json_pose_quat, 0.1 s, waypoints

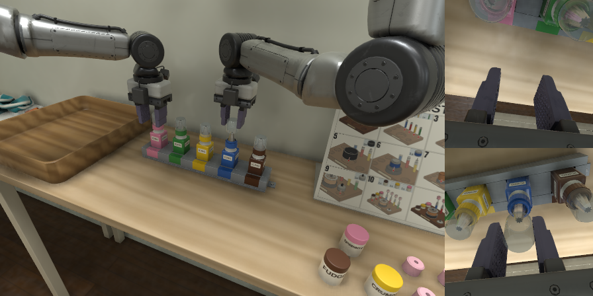R 202 -53 172, 0 0 -100, -4 -100 0, 32. L 139 151 161, 0 0 -100, -2 -100 0, 40. Base. Camera -349 -199 422, 82 25 -51, 33 -94 6
{"right": {"position": [0.202, -0.053, 0.172], "rotation": [0.001, -1.000, 0.021, 0.001], "gripper": 0.032}, "left": {"position": [0.139, 0.151, 0.161], "rotation": [0.000, 1.000, -0.009, 0.000], "gripper": 0.040}, "base": [0.000, 0.000, 0.000]}

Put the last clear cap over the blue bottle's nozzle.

{"right": {"position": [0.202, -0.054, 0.172], "rotation": [0.000, -1.000, 0.016, 0.001], "gripper": 0.029}, "left": {"position": [0.071, 0.171, 0.139], "rotation": [0.001, 1.000, -0.003, 0.000]}, "base": [0.000, 0.000, -0.001]}
